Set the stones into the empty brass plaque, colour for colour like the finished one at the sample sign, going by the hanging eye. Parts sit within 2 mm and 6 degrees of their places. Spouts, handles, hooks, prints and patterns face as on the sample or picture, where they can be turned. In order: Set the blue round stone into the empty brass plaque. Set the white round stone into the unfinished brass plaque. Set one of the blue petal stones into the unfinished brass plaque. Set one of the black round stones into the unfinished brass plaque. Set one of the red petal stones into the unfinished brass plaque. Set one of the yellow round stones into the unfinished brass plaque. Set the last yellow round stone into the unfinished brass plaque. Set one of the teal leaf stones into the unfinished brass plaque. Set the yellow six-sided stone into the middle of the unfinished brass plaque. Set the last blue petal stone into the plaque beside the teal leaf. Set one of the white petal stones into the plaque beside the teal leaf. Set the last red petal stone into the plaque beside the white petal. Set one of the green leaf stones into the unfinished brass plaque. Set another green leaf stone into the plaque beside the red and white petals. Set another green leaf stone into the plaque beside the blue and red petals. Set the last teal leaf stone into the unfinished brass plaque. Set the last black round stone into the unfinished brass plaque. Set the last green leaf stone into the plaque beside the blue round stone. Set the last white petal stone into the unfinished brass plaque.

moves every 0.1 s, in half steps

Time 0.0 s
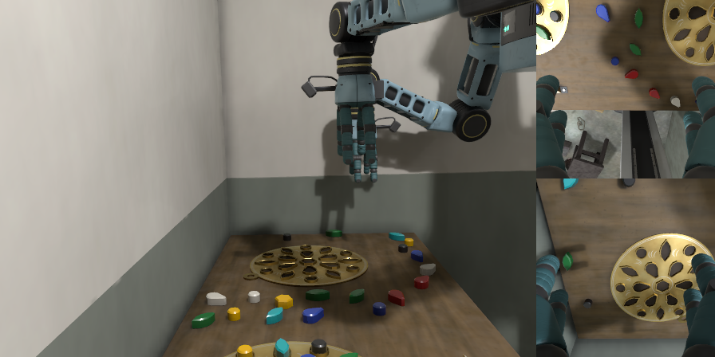C509 R556544535500600500493500400112t519434631i519566631m481566631r481434631e627515550 L537523454500600500507500600112t519566631i519434631m481434631r481566631e564466382

R503498499t500501500i500499500m500499500r500501500 L503498499
R501502498t500512500i500488500m500488500r500512500 L502498492
R498508495 L501498480
R495514493t500511499i500489499m500489499r500511499 L499500463
R493518492t500511499i500490499m500490499r500510499 L496500446
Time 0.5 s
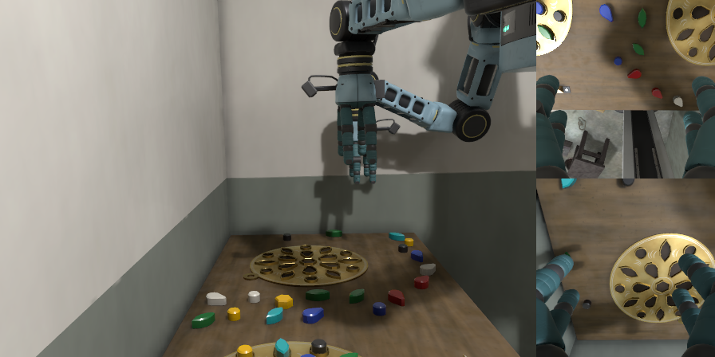C509 R556546534500600500493500400089t519448631i519553631m481553631r481447631e627515550 L537523450500600500507500600112t519566631i519434631m481434631r481566631e565466380

R489522490t500512500i500489500m500489500r500511500 L497500440
R489526487t500513500i500488500m500488500r500512500 L497498445
R487530486t500513500i500488500m500488500r500512500 L499498459
R485534485t500512500i500488500m500488500r500512500 L499500472
R484536487t500512500i500488500m500488500r500512500
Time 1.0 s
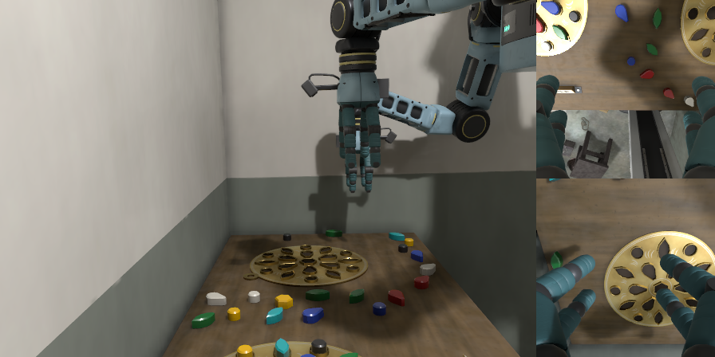C509 R553551532500600500493500400053t519467631i519536631m481536631r481464631e625515549 L536523442500600500507500600112t519566631i519434631m481434631r481566631e569465373

R483538485t500507500i500488500m500488500r500512500 L501500494
R481540484t500505500i500490500m500490500r500510500
R481542481t500504500i500495500m500495500r500505500
R481544481i500496499m500496499r500504499
R482544482t500510498i500485496m500485496r500515496
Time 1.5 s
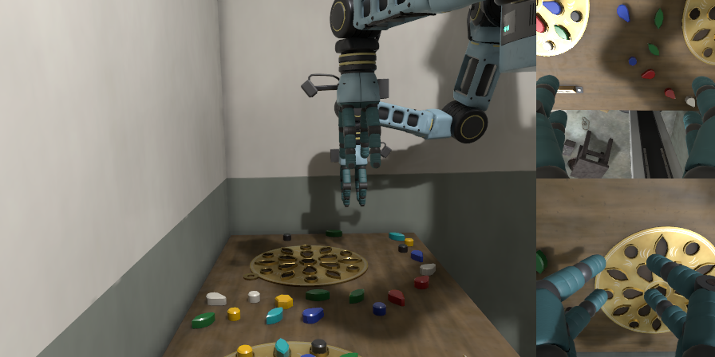C509 R549560528501600500493500400033t519476631i519525631m481525631r481475631e623515546 L536523441500600500507500600112t519566631i519434631m481434631r481566631e569465372

R481542484t500504499i500493498m500493498r500507498
R481538484t500498501i500502501m500502501r500498501
R483536485t500495501
R485534485
R489530487
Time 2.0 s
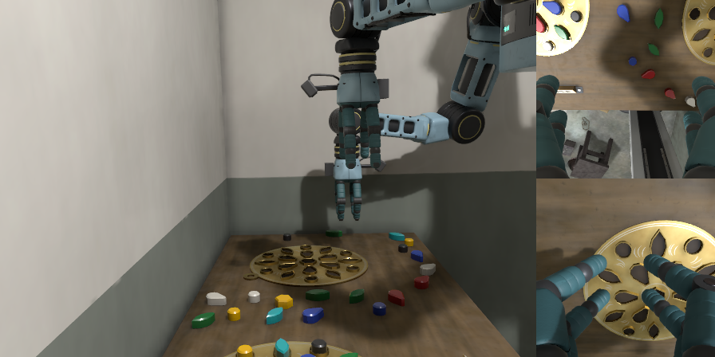C509 R545568525501600500493500400032t519476631i519524631m481524631r481476631e620516544 L536523441500600500507500600112t519566631i519434631m481434631r481566631e569465372

R490526488
R491520491
R492518494
R494514495
hold
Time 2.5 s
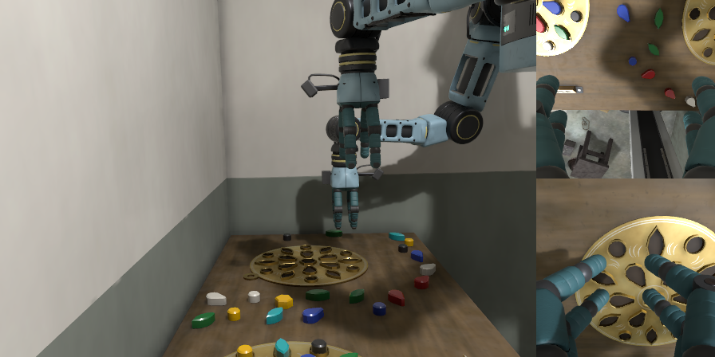C509 R543572523500600500493500400033t519476631i519524631m481524631r481476631e618515542 L536523441500600500507500600112t519566631i519434631m481434631r481566631e569465372

R499506497
hold
R501502498
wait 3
R502500501
hold
L504498500
hold
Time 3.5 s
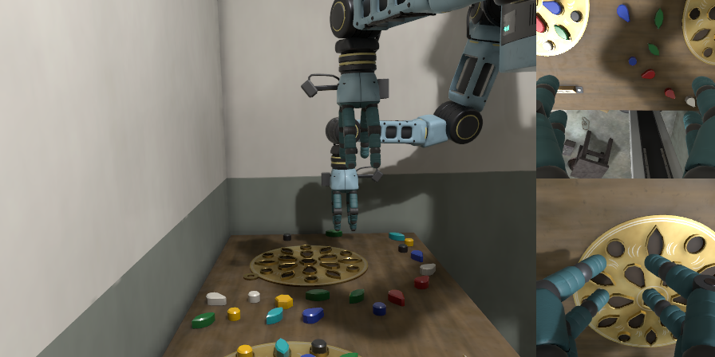C509 R543573523500600500493500400033t519476631i519524631m481524631r481476631e617515542 L536523441500600500507500600112t519566631i519434631m481434631r481566631e569465372

hold
hold
B501501501
B505507510
B511517525
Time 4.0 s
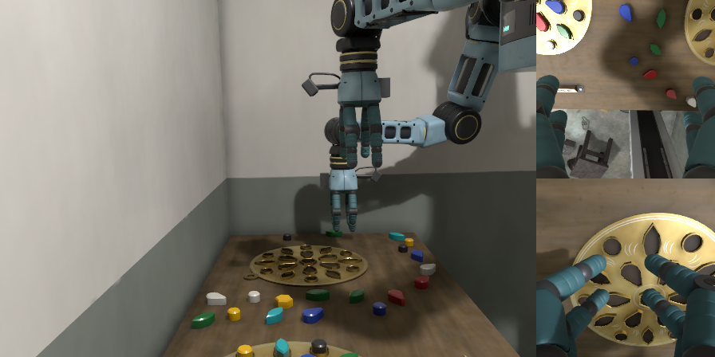C509 R541573521500600499494499400033t519476631i519524631m481524631r481476631e616515541 L536522439500600499506501600112t519566631i519434631m481434631r481566631e569465371

B518529542
B524539556
B529546566
B531550572
B532551573
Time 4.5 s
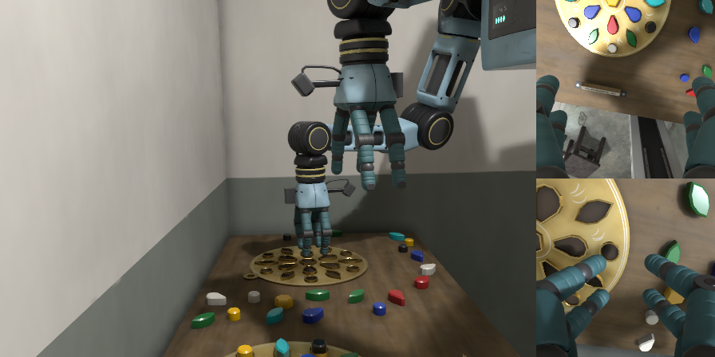C509 R517573474500600500516500401033t519476631i519524631m481524631r481476631e589515513 L530523392501600500484500599112t519566631i519434631m481434631r481566631e577465338

B530549569
B526543561
B521535550
B515524536
B508512518
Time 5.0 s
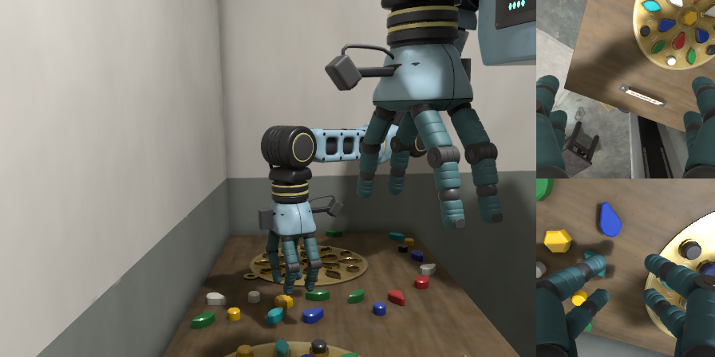C509 R507572431500600501534501406033t519476631i519524631m481524631r481476631e568516481 L535523354500600501466499594112t519566631i519434631m481434631r481566631e592465306

L501496512
hold
hold
hold
hold
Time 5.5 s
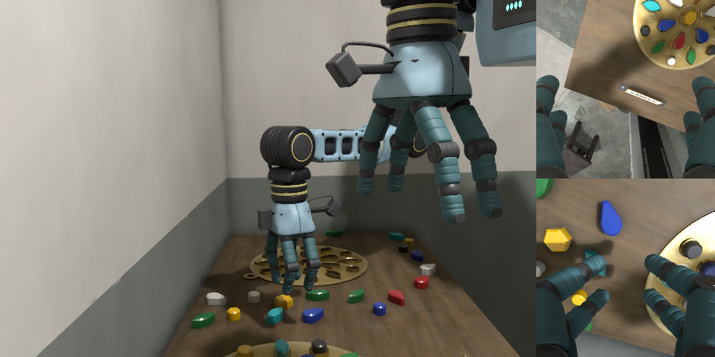C509 R507573433500600500534500406033t519476631i519524631m481524631r481476631e567515480 L534523356500600500466500594112t519566631i519434631m481434631r481566631e592465305

hold
hold
hold
R514502507500506496500
R529504508502514492500
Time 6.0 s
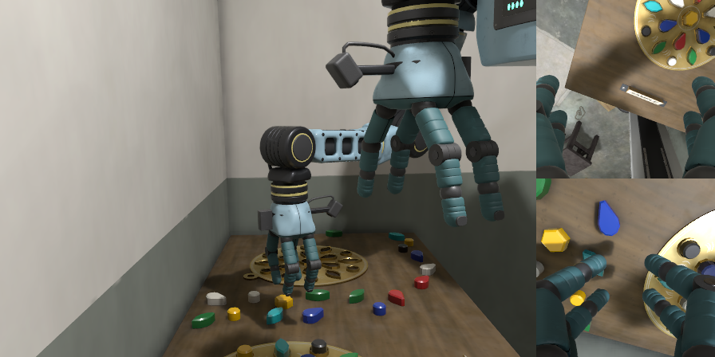C509 R507573433501600500533500405033t519476631i519524631m481524631r481476631e567515480 L534523355500600500466500594112t519566631i519434631m481434631r481566631e592465305

R550508512503524486500
R566510516505532482500
R581514522505538478500
R590516526504540475500
R598516528502540474500
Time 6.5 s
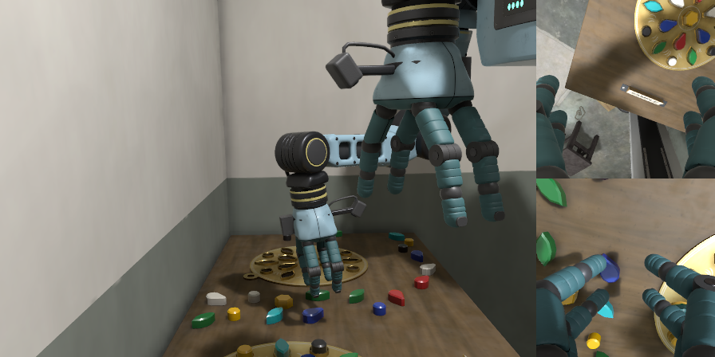C509 R521575437514599501511500401033t519476631i519524631m481524631r481476631e575517481 L534523355500600500466500594112t519566631i519434631m481434631r481566631e592465305

R598514528499540475500
R600510529499540475500
R597504530499540475500
R593504530498540474500e572500504
R585506528497540476500
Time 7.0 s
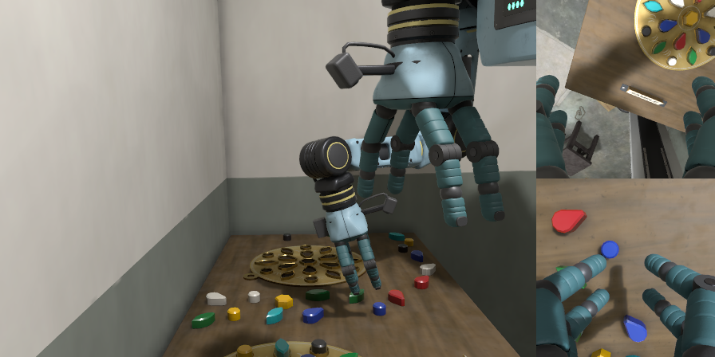C509 R540577442530595494483499401033t519476631i519524631m481524631r481476631e588518484 L534523355500600500466500594112t519566631i519434631m481434631r481566631e592465305

R571516523494538477500
R556522518495532479500
R538524513495524484500
R523520507497516489500
hold
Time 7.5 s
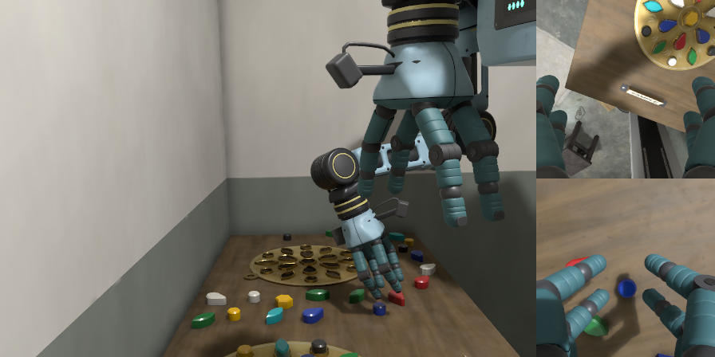C509 R549581445539591485465499406033t519476631i519524631m481524631r481476631e597518483 L534523355500600500466500594112t519566631i519434631m481434631r481566631e592465305

R505506503
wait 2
R502500501
hold
R501502498
R502512496500502500500
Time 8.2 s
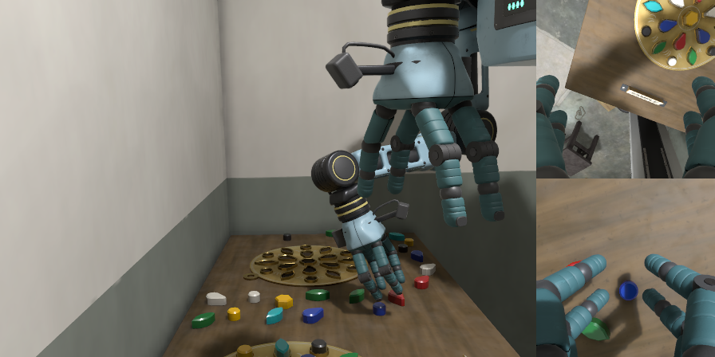C509 R550581445539591484464499407033t519476631i519524631m481524631r481476631e597517483 L534523355500600500466500594112t519566631i519434631m481434631r481566631e592465305

R501526494500504500500
R501534494
R502534496
R501528498
R502520501
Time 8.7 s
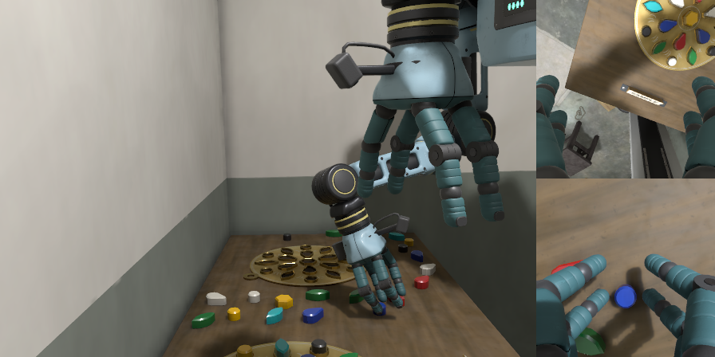C509 R550587444539591484463500407033t519476631i519524631m481524631r481476631e596518482 L534523355500600500466500594112t519566631i519434631m481434631r481566631e592465305

R502512501
hold
hold
Rt500505500i500495500m500495500r500505500
hold
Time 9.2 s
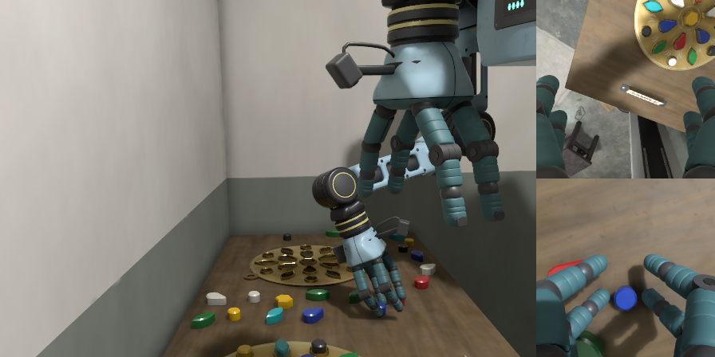C509 R550588444539591484463499407028t519478631i519522631m481522631r481478631e596518482 L534523355500600500466500594112t519566631i519434631m481434631r481566631e592465305

Rt500505500i500495500m500495500r500505500
Rt500501500i500498500m500498500r500502500
Rt500507498i500489497m500489497r500511497
Rt500502500i500497500m500497500r500503500
Rt500506498i500490496m500489496r500511496
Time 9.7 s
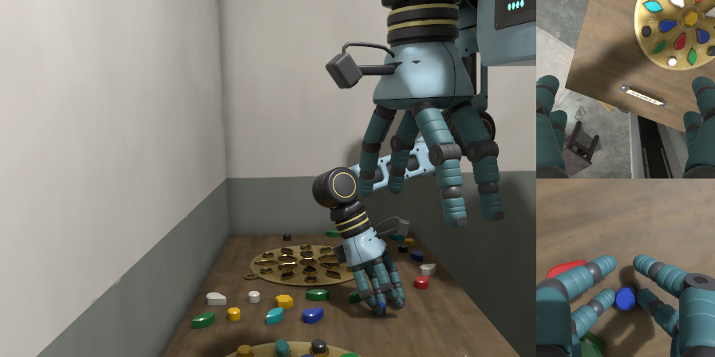C509 R550588444539591484463499407014t519484630i519514630m481518631r481482631e596518482 L534523355500600500466500594112t519566631i519434631m481434631r481566631e592465305

Rt500510496i500483492m500479491r500521491
R500498500t500499501i500503501m500499500r500501500
R502488501
R499476502
R493460510500504500500t500497501r500502500
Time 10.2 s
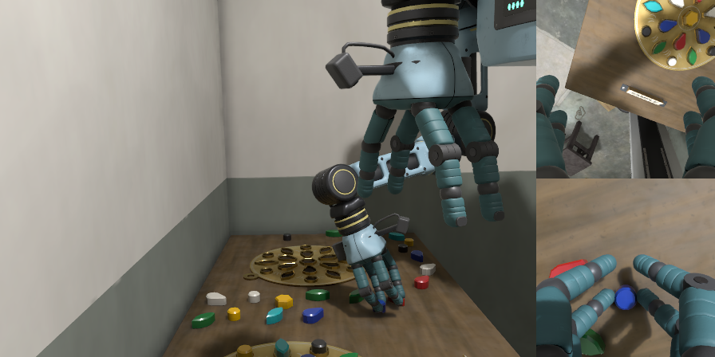C509 R549586444539591484463499407015t519484631i519515630m481518631r481482631e596518482 L534523355500600500466500594112t519566631i519434631m481434631r481566631e592465305

R483450520500510500500m500498500
R464448540500520500500
R446452560500528500500m500497499r500503499
R426462581500536500500
R412474596500542500500m500496499e453502512
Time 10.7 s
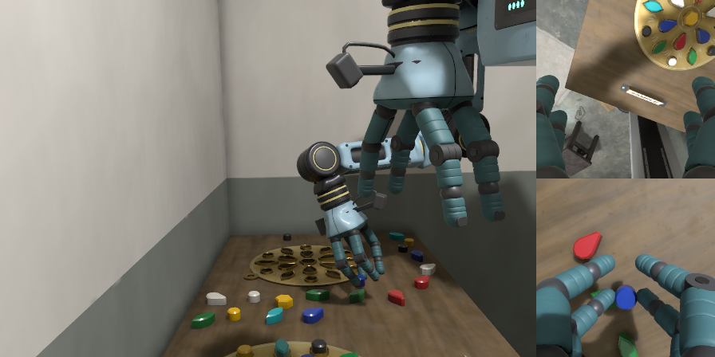C509 R540577454536591478448499414017t519483631i519516631m481518632r481482632e595518485 L534523355500600500466500594112t519566631i519434631m481434631r481566631e592465305

R404484603501544498500r500504499
R400492606500546500500m500496499
R399496608500546500500
R398498609502546501500
R398498609502546501500
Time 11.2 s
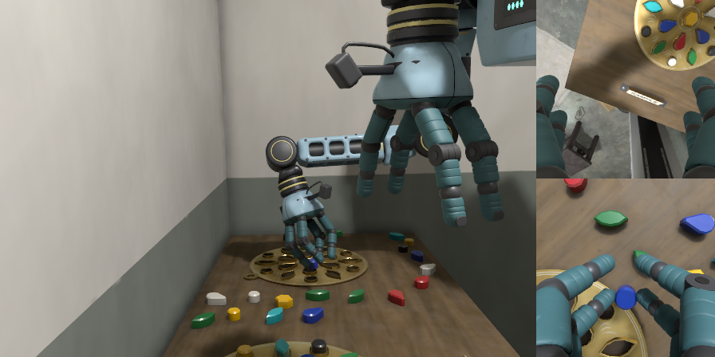C509 R520576474528590467425500434017t519483631i519516631m481518632r481482632e582517488 L534523355500600500466500594112t519566631i519434631m481434631r481566631e592465305

R399500608502546501500m500495498r500505498
R402506602502546501500
R408512594502546501500
R425522580502544501500
R440526564501538503500
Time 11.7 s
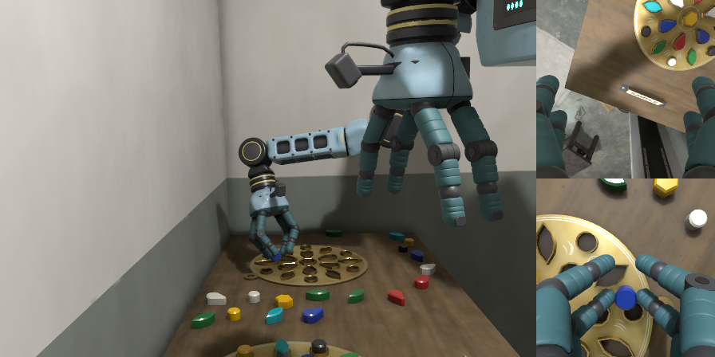C509 R501579492518590460408500460017t519483631i519516631m481518631r481482631e564512493 L534523355500600500466500594112t519566631i519434631m481434631r481566631e592465305

R462526543503530504500m500494498
R478520525504520502500r500505498
R490512511r500506498
R497506505
hold
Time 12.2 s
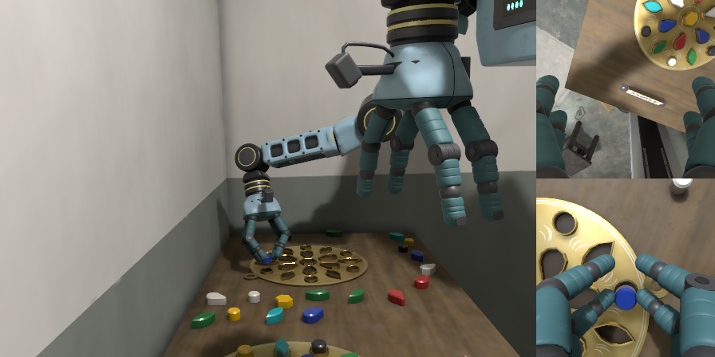C509 R496582496513590459404500470017t519483631i519516631m481517631r481482631e558509495 L534523355500600500466500594112t519566631i519434631m481434631r481566631e592465305

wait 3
Rm500493498r500507498
hold
R504496497
hold
hold
Rm500493499r500508499
hold
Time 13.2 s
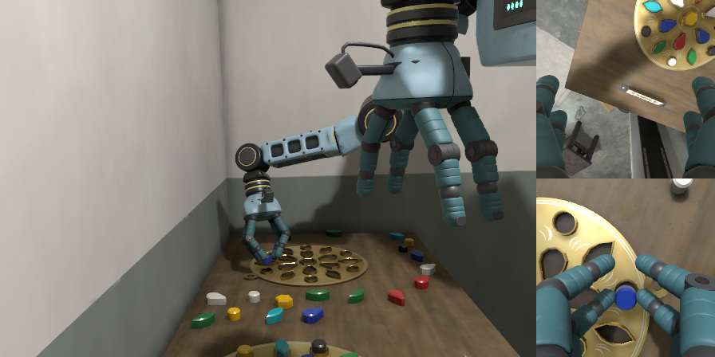C509 R496582496513591460404500470017t519483631i519516631m481517631r481483631e559509495 L534523355500600500466500594112t519566631i519434631m481434631r481566631e592465305

hold
Rm500492498
Rr500508497
R502506501499502502500m500492497
R500514500
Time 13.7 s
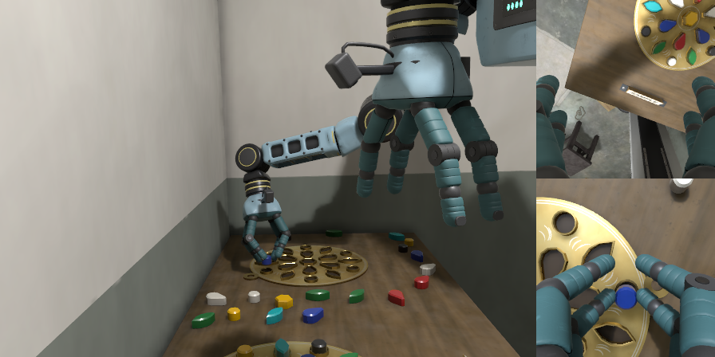C509 R496582496512590459404500471017t519483631i519516631m481518632r481483632e559509495 L534523355500600500466500594112t519566631i519434631m481434631r481566631e592465305

R500520500
R501522498
R503520499m500491497r500508497
R503516499t500497500i500504500m500495497r500504497
R503510499t500492500i500508500m500500497r500499497
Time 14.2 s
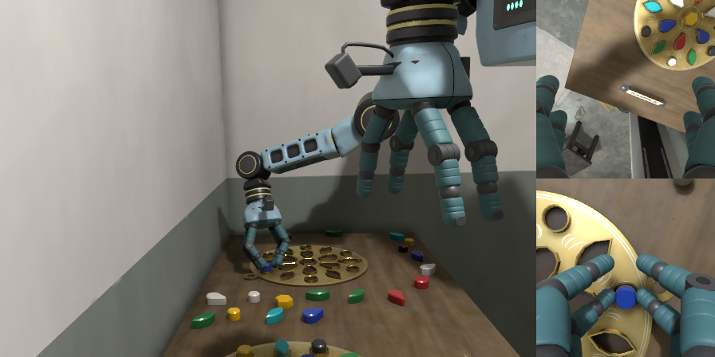C509 R496586496512590459404500471021t519482631i519518631m481518631r481482631e557508494 L534523355500600500466500594112t519566631i519434631m481434631r481566631e592465305

Rm500502497r500498497
Rm500502498r500497498
Rm500503499r500497499
Rm500504501r500496501
Rm500504502r500496502
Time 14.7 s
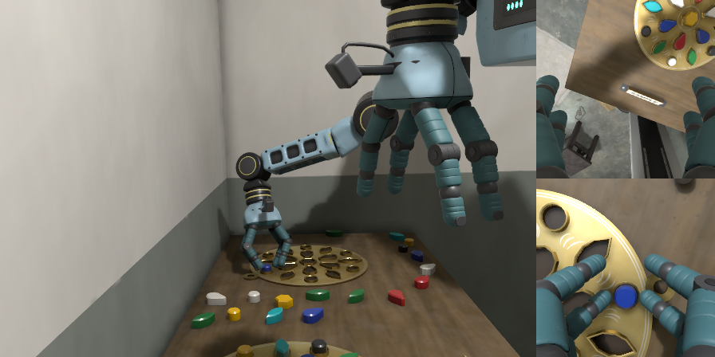C509 R496587496512590459404500471033t519475631i519524631m481522630r481477630e556508494 L534523355500600500466500594112t519566631i519434631m481434631r481566631e592465305

Rm500503502
R503494499
R503486499m500501501
R503474499
R500462491500504500500
R499450479501508498500
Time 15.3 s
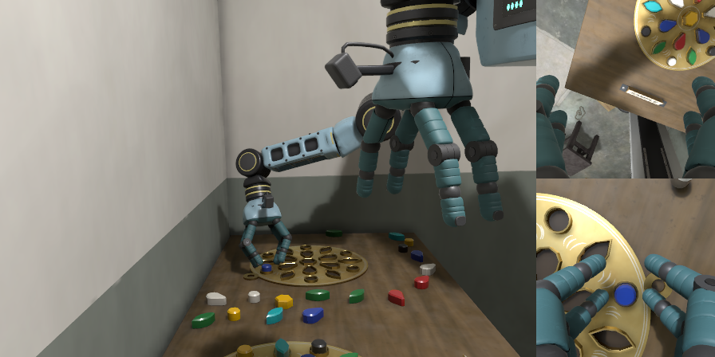C509 R496584496512591459404500472033t519475631i519524631m481524631r481475631e558509494 L534523355500600500466500594112t519566631i519434631m481434631r481566631e592465305

R493448456500514500500
R489454429500520500500
R484468401500526500500
R480482382498530499500e515522427
R478494374498532499500
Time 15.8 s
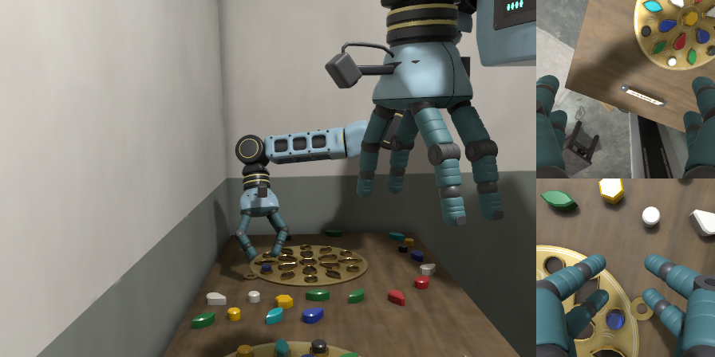C509 R494576482506591459401500485033t519475631i519524631m481524631r481475631e564513487 L534523355500600500466500594112t519566631i519434631m481434631r481566631e592465305

R477502375498532499500
R481512393500532500500
R485520416499528502500
R489522443499522502500
R493520465499516502500
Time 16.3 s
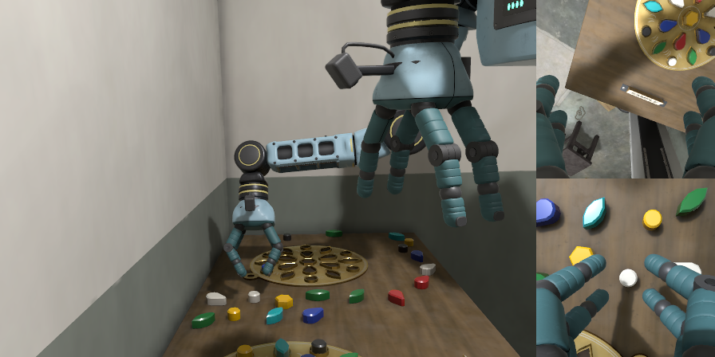C509 R490579462498591458400500505033t519475631i519524631m481524631r481475631e566515475 L534523355500600500466500594112t519566631i519434631m481434631r481566631e592465305

R498514481
hold
hold
hold
hold
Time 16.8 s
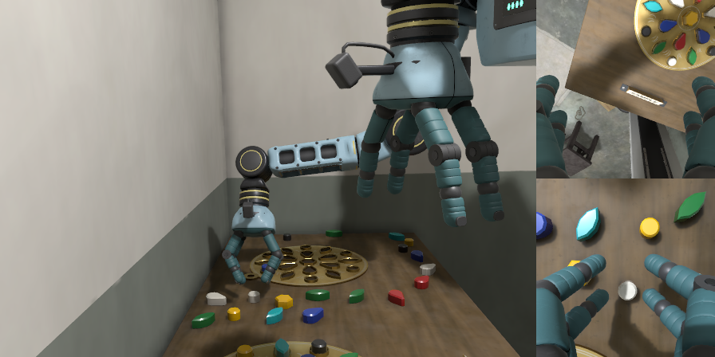C509 R489581460496591458400500509033t519475631i519524631m481524631r481475631e566515473 L534523355500600500466500594112t519566631i519434631m481434631r481566631e592465305

R499512502500504500500
R497526501500508500500
R496536500
R498536499
R500530500
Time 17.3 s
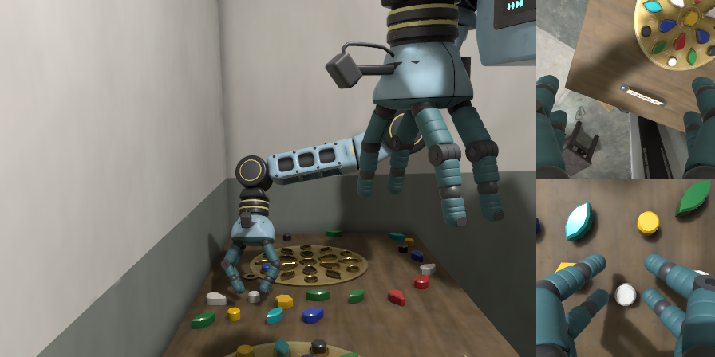C509 R489586460495590458401500512033t519475631i519524631m481524631r481475631e565515473 L534523355500600500466500594112t519566631i519434631m481434631r481566631e592465305

R502520501
hold
R502504501
hold
Rt500505500i500495500m500494500r500504500
